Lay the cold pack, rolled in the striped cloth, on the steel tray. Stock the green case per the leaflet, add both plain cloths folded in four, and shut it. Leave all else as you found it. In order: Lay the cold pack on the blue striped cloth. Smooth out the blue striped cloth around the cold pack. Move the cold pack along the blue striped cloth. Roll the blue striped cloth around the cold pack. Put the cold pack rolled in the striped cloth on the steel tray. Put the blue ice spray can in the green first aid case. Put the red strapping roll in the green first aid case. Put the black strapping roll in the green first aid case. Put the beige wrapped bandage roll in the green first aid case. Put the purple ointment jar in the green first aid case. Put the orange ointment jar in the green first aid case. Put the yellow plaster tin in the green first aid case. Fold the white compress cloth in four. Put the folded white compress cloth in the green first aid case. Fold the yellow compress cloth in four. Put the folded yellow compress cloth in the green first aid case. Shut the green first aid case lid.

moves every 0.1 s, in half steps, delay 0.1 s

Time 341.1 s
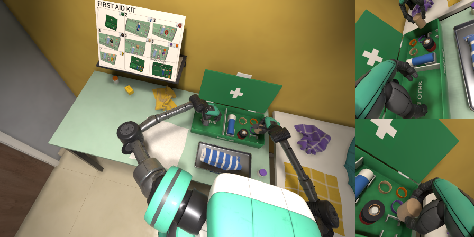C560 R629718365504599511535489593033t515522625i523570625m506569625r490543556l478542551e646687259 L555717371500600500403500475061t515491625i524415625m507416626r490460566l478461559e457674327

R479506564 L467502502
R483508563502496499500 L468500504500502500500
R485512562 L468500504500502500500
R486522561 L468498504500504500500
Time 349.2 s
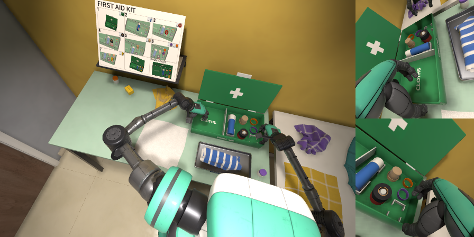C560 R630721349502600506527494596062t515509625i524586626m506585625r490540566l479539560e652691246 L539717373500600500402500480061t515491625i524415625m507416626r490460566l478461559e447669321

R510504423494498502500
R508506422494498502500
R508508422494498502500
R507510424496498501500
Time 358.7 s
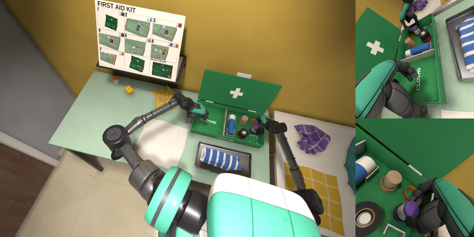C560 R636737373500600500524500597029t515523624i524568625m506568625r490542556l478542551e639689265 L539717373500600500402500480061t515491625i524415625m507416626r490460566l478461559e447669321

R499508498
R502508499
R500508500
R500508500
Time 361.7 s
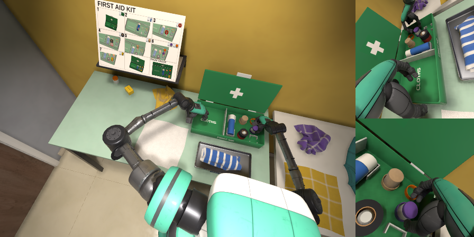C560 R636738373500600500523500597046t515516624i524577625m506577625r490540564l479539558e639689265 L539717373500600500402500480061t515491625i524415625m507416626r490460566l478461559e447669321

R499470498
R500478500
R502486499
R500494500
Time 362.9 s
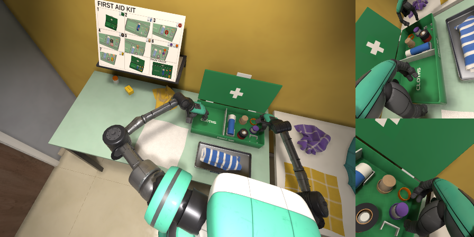C560 R636725369500600502531498595046t515516624i524577625m506577625r490540566l479539559e644688261 L539717373500600500402500480061t515491625i524415625m507416626r490460566l478461559e447669321

R505480458502526499500
R507490458502528499500
R507494458499528498500
R507494458499528498500
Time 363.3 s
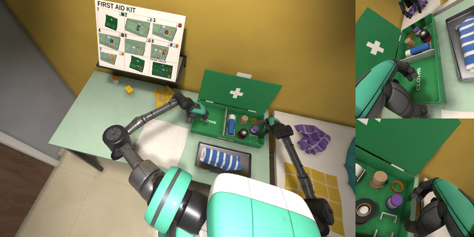C560 R637722360502600503549496587046t515516624i524577625m506577625r490540566l479539559e647690255 L539717373500600500402500480061t515491625i524415625m507416626r490460566l478461559e447669321

R507494456501530497500e512502479
R507494456501530497500
R508496455499528498500
R508498453499528498500
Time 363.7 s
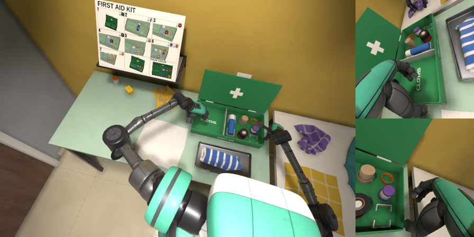C560 R639720352504600504565494576046t515516624i524577625m506577625r490540566l479539559e649690252 L539717373500600500402500480061t515491625i524415625m507416626r490460566l478461559e447669321

R510496453501530497500
R512498452501530497500
R512498452499528498500
R513498449499528498500
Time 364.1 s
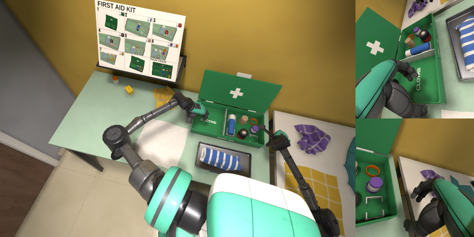C560 R641720342506600505579492561046t515516624i524577625m506577625r490540566l479539559e650692247 L539717373500600500402500480061t515491625i524415625m507416626r490460566l478461559e447669321

R513498449501528497500
R515500449501530497500
R513500449499528498500
R510500461500522500500
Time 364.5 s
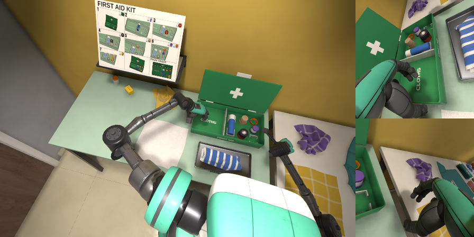C560 R644719330509599505591490540046t515516624i524577625m506577625r490540566l479539559e652694241 L539717373500600500402500480061t515491625i524415625m507416626r490460566l478461559e447669321

R506500475500514500500
R503500489
hold
hold
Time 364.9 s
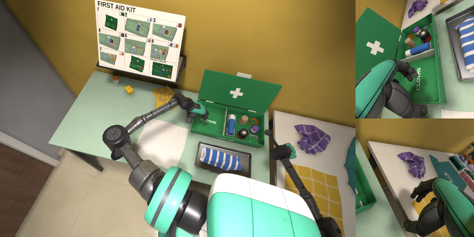C560 R645719326509599504593490535046t515516624i524577625m506577625r490540566l479539559e652695240 L539717373500600500402500480061t515491625i524415625m507416626r490460566l478461559e447669321

hold
B499502500
B498506500
B498511500
B497516500
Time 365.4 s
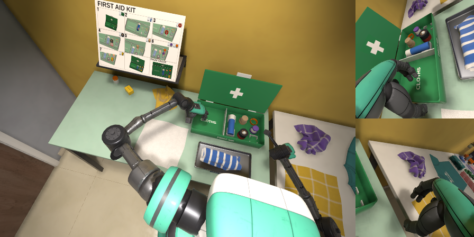C560 R643720327509600504593490535046t515516624i524577625m506577625r490540566l479539559e649695241 L537717374500600500402500480061t515491625i524415625m507416626r490460566l478461559e445669322

B495521500
B494525500
B493529501
B492533501
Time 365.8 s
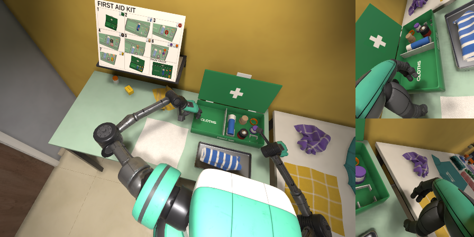C560 R632720330509600504593490535046t515516624i524577625m506577625r490540566l479539559e639695243 L526717376500600500402500480061t515491625i524415625m507416626r490460566l478461559e435669324

B491536500
B490540500
B489543501
B489546501
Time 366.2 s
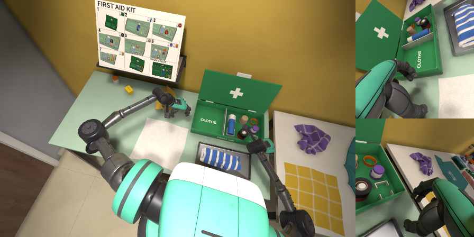C560 R616720334509600504593490535046t515516624i524577625m506577625r490540566l479539559e622695248 L509717381500600500402500480061t515491625i524415625m507416626r490460566l478461559e418669328

B489549501
B488551500
B487553500
B487554501
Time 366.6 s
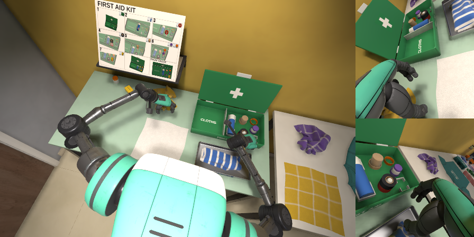C560 R597720339509599504593490535046t515516624i524577625m506577625r490540566l479539559e607695252 L490717385500600500402500480061t515491625i524415625m507416626r490460566l478461559e402669332

B487555501
B486555501
B486556501
B487556501
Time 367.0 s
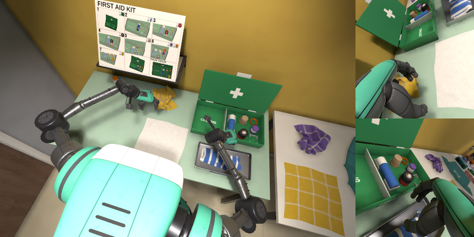C560 R570720345509599504593490535046t515516624i524577625m506577625r490540566l479539559e577695259 L463717392500600500402500480061t515491625i524415625m507416626r490460566l478461559e372669339

B487555500
B487554500
R502500499 B487552501
B488550501
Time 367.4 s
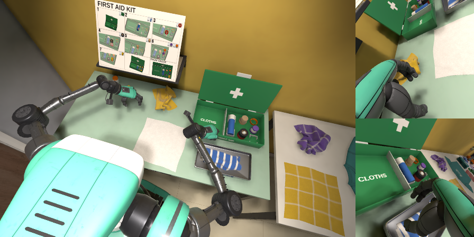C560 R549720351509599504593490536046t515516624i524577625m506577625r490540566l479539559e560695264 L442717397500600500402500480061t515491625i524415625m507416626r490460566l478461559e355669343

B488548501
B489546500
B489543500
B490540500
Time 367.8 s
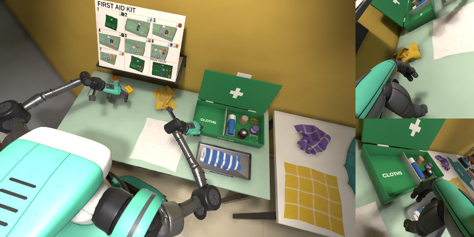C560 R529719356509599504593490536046t515516624i524577625m506577625r490540566l479539559e539695269 L422717401500600500402500479061t515491625i524415625m507416626r490460566l478461559e334669348

B491537501
B493533501
B493528500
B494524500
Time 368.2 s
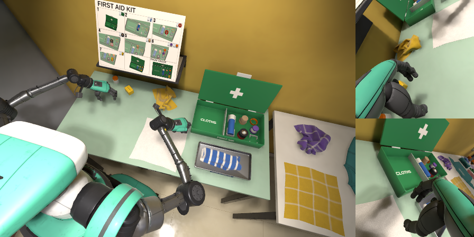C560 R512719360509599504593490536046t515516624i524577625m506577625r490540566l479539559e520695273 L405717406500600500402500479061t515491625i524415625m507416626r490460566l478461559e315669352

B495520500
B497515500
B497510500
B498506501
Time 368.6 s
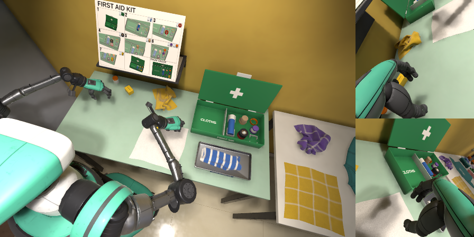C560 R505719361509599504593490536046t515516624i524577625m506577625r490540566l479539559e513695275 L398717407500600500402500479061t515491625i524415625m507416626r490460566l478461559e308669354

hold
hold
hold
hold
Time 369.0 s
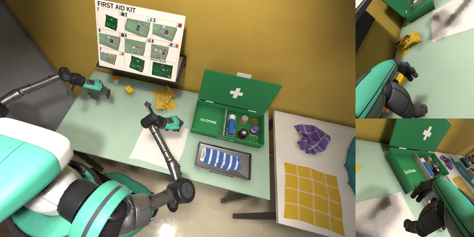C560 R505720361509599504593490536046t515516624i524577625m506577625r490540566l479539559e513695275 L398717407500600500402500479061t515491625i524415625m507416626r490460566l478461559e307669354

hold
hold
Lt500501500i499497500m499504499
Lt500508501i497491501m498521490
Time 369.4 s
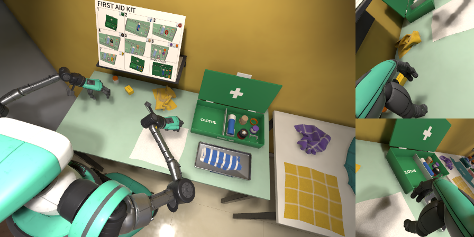C560 R505720361509599504593490536046t515516624i524577625m506577625r490540566l479539559e513695275 L398717407500600500402500479061t515491625i524415625m507416625r490460566l478461559e307669354

Lt500515500i495484500m498536472
Lt500518498i494484498m500534456
Lt500513497i494489497m500519464
Lt500507498m501505478
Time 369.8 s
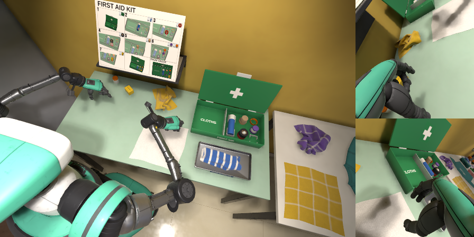C560 R505720361509599504593490536046t515516624i524577625m506577625r490540566l479539559e513695275 L398717407500600500402500479068t515509624i517397624m505456583r490460566l478461559e307669354

Lm501501491
hold
hold
hold
hold
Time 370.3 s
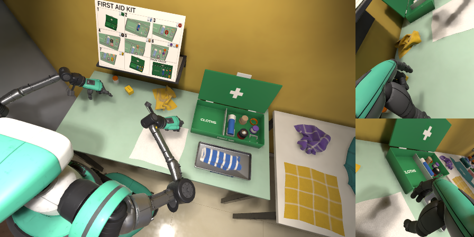C560 R505720361509599504593490536046t515516624i524577625m506577625r490540566l479539559e513695275 L398717407500600500402500479071t515512623i515395623m506457574r490460566l478461559e307669354

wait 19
L504502505499496498500t500491502i500511502
L508506510501492497500t500485502i500516502
L515514520503486495500t500484501i500517501
L523518530504478492500t500488500i500506500
L528522535505476490500t500497500i500504500
